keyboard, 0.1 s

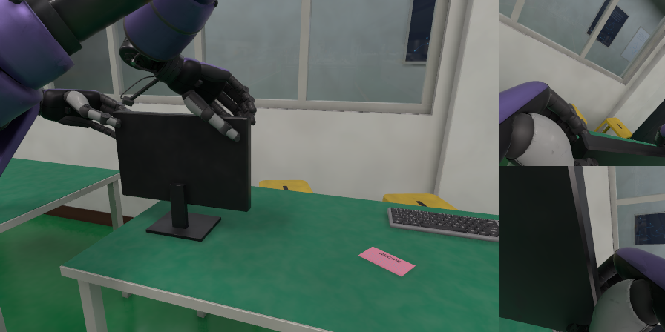R -38 181 937, 68 71 -21, 30 0 95, 29, tips 27 55 217, 37 110 219, 7 110 219, -22 110 213, -48 109 191. L -420 167 1060, 88 39 -28, -30 1 -95, 29, tips 27 -54 217, 37 -109 219, 7 -109 219, -22 -109 213, -49 -109 191. Camera 1264, 0 29 96, 100 0 0

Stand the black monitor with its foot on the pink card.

R> r3 x15 L> r3 x15
